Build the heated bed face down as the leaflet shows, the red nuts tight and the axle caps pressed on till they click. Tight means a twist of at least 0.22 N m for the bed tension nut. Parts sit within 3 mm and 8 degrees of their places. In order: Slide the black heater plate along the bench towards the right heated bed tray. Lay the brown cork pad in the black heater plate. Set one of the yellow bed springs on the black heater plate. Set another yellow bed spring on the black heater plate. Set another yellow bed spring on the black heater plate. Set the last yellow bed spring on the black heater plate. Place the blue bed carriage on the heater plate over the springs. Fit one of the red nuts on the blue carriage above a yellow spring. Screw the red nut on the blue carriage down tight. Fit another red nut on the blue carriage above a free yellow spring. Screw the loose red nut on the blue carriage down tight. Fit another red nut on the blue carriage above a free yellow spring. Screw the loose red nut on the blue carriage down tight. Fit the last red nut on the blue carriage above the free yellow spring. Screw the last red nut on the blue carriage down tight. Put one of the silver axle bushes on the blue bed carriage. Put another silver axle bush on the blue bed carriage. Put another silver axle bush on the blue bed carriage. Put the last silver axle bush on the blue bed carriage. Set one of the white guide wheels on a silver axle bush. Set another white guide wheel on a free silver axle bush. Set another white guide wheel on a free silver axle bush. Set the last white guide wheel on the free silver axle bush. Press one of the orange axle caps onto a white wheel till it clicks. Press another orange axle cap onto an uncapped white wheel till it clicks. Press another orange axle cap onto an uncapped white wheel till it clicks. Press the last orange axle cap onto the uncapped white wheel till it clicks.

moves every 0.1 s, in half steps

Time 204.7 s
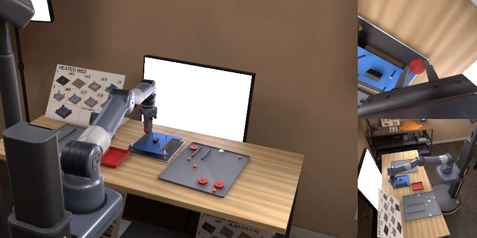C525 R472737723500600500465500594039e448665643

R500498498500610500500
R500498498500608500500
R500498498500608500500
R500498498500606500500
R500498498500608500500
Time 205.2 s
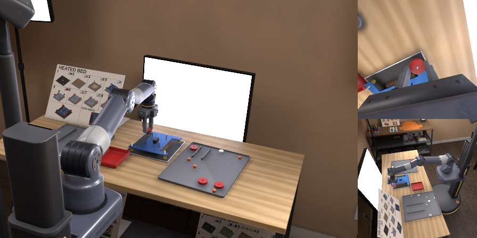C525 R472737723499600500562500579039e449665643

R500498498500608500500
R500498500500606500500
R500498500500610500500
R500498500500608500500
R500498500500608500500
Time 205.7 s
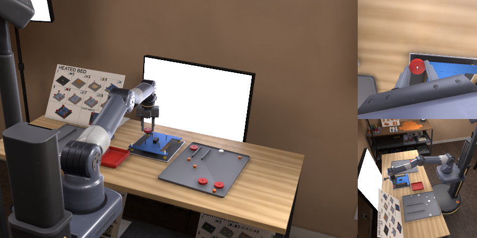C525 R472737723500600500600500498039e448664643

R500498500500600500500
R500498500500562500500
hold
hold
R500498498500500498500
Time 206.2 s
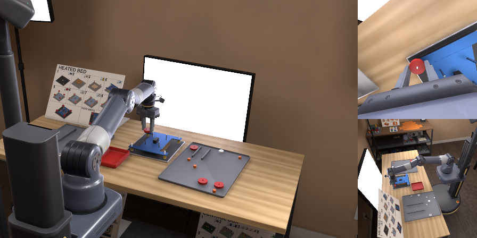C525 R472737723499600500582501443039e448665643

hold
hold
R500498500500522498500
R502498500500544498500
R502498500500552498500
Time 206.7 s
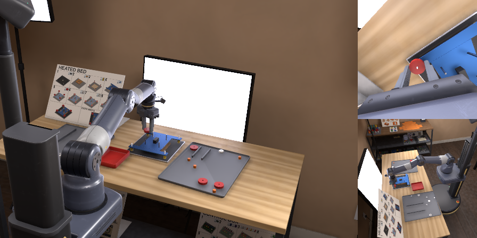C525 R472737723500600500572500431039e448664643

R502498498500554498500
R502498498500554498500
R500498498500552498500
R500498498500554498500
R500498498498554500500
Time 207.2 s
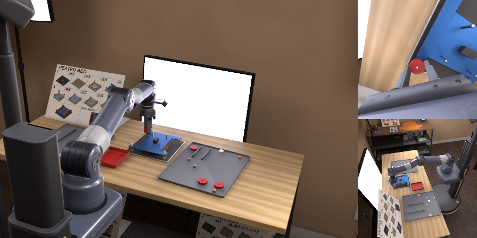C525 R472737723500600501531501405039e448664643

R502498498498554500500
R502498498500552500500
R502498498500540500500
R502498498500528500500
R500498498500522500500
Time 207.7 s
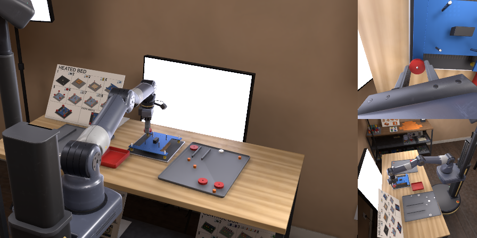C525 R472737723500600500494500400039e448664643

R500498498500520500500
R500498498500494500500
hold
hold
hold
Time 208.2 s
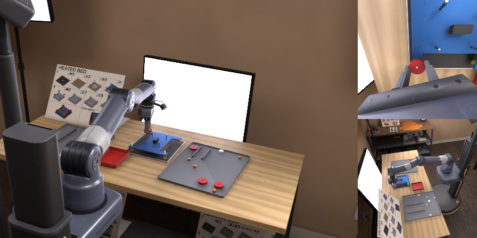C525 R472737723500600500490500400039e448664643

hold
R500498498500498500515
R500498498500498500511
hold
hold
R500490496
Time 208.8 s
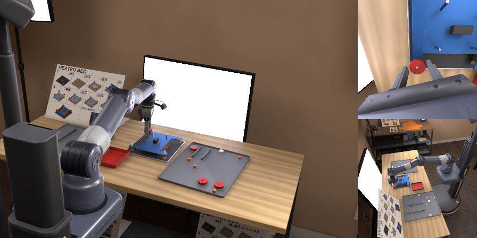C525 R472737723500600500491500400050e448665643

R502468496
R509450484502496500506
R525442457500486500500
R542448430500476500500
R553472413500470500500
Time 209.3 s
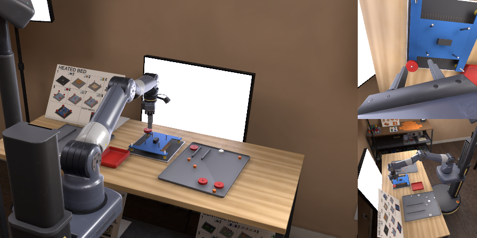C525 R477726715500600500501500400056e450647637

R558492405500468500500
R560498403500468500500
R558498403500468500500
R558498403498468500500
R560498403498468500500
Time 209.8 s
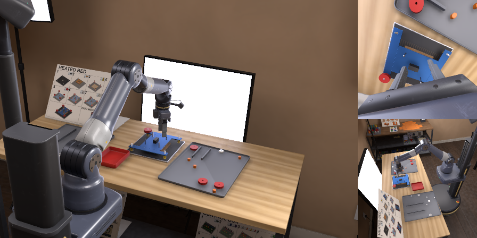C525 R491725692500600501528501404056e458628622

R560498403498468500500
R558498403500468500500
R558498405500468500500
R558498405500466500500
R558498403498466500500
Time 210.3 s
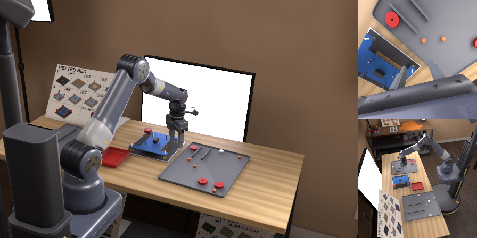C525 R508725664499600501559501419056e465619609

R558498403498468500500
R558498405500468500500
R560498403500468498500
R558498403500468498500
R555500407500468500500
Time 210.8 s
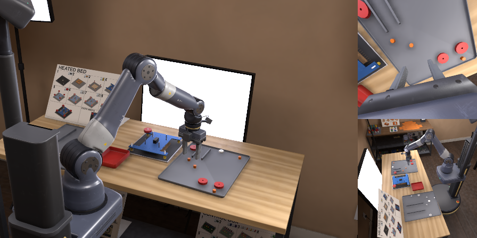C525 R524725637500600501581501441056e472615595

R555506407498468500500
R549520421498472500500
R533542446500480500500
R518550473500490498500
R505542488
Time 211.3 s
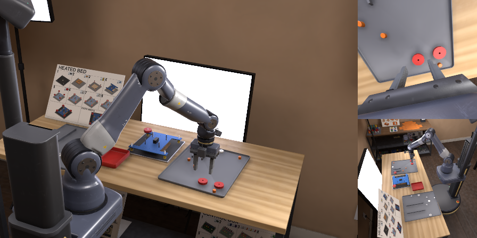C525 R535733620499600501591501459056e480618589

R500526496
hold
hold
hold
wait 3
R498500502
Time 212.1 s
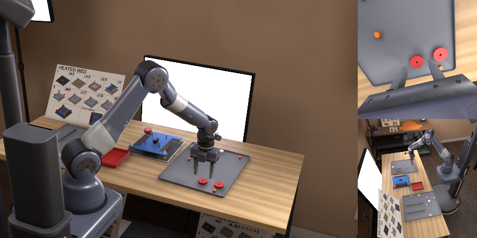C525 R535736619500600500591500459056e482620590

R496500502
hold
hold
hold
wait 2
R500518498
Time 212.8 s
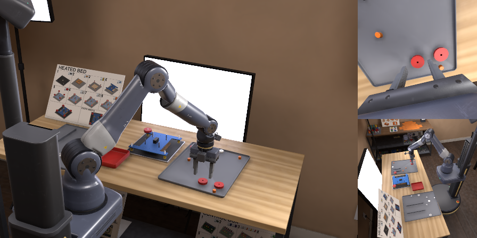C525 R535737620500600500591500459056e481620590

R500534498
R500536498500502500500
R500526500
R500514500
R498506500
